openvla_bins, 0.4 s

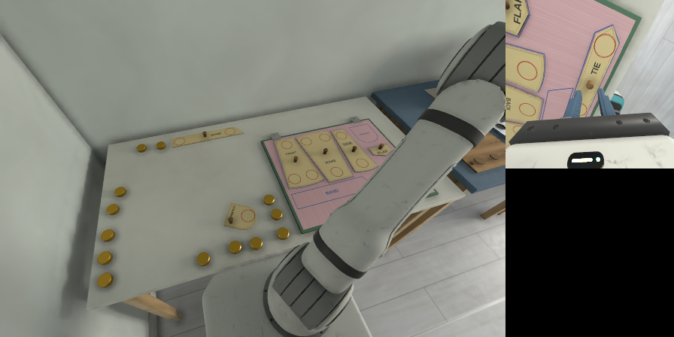R 503 46 776, -1 62 78, 67 59 -46, 30. Base. Camera 718, 0 -62 -78

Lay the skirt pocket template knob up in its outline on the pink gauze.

128 128 128 128 128 128 69 105 128 128
